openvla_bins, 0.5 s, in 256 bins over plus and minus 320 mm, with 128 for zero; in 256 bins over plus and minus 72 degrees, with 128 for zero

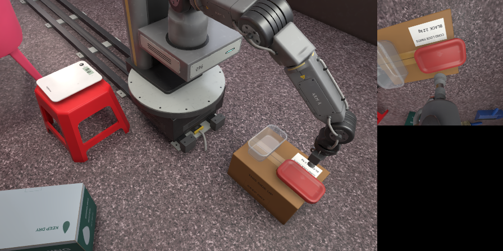R 406 129 864, -4 64 77, 67 59 -45, 40. Camera 1011, 3 -64 -77

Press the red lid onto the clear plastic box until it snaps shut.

129 131 131 128 127 128 255
